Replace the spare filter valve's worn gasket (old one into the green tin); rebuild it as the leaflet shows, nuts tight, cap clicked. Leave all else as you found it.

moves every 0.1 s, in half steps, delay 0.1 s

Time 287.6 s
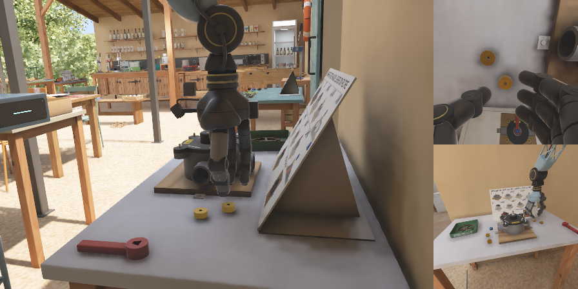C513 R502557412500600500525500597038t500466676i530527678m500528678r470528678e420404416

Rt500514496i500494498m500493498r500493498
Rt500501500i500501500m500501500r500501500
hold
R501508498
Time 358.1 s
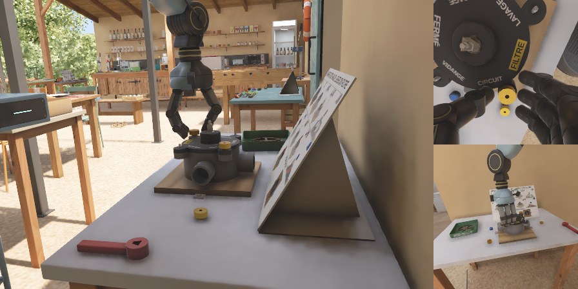C513 R484542481500600500400500501034t500471676i530527678m500528678r470527678e417397426

R503498499500504500500t500506500i500495500m500499499r500495500
R503500499500504500500t500504500i500495500r500495500
R500500500501504498500t500501499i500499499m500494498r500499499
R500500500501522498500t500505498i500497499m500490498r500497499
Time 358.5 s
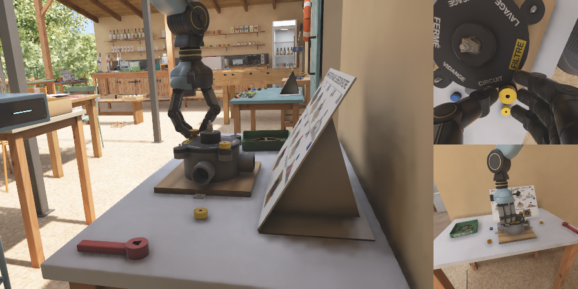C513 R484542481500600500400500504026t500478676i530519678m500527679r470519678e417397426

R499500497500558500500t500510496i500495498m500487497r500495498
R501500498500590500500t500512496i500495498r500495498e488478548
R499500497500604500500i500495498m500487496
R498498499500608500500i500497499r500497499
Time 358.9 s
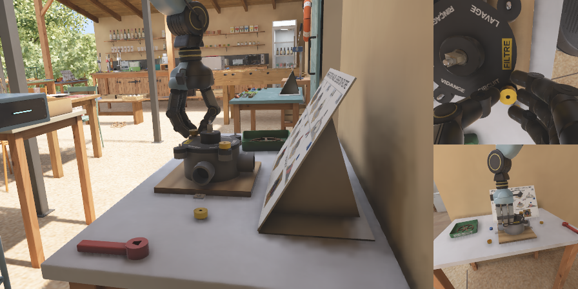C513 R484543481500600500408500538022t500480675i530514676m500525679r470514676e415394431

R498500499502608501500m500486496
R498498499500608500500
R498498499500610500500
R498498499500610500500
